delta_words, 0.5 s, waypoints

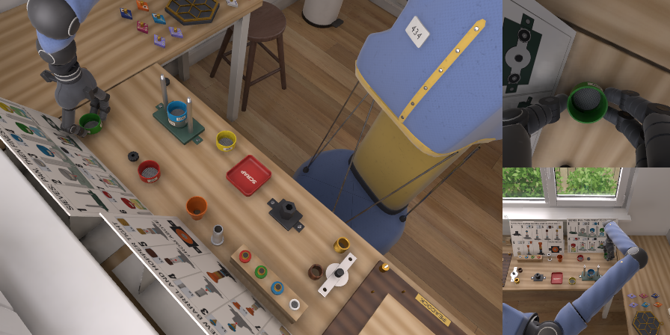R -355 851 629, 0 100 0, 41 0 91, 47, tips 0 -36 176, 15 34 178, -15 34 178. Base. Camera 1621, 9 85 51, 99 -11 0

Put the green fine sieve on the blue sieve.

R right 4 up 67 away 1 close 15t500511497i500490498m500490498 B500500500
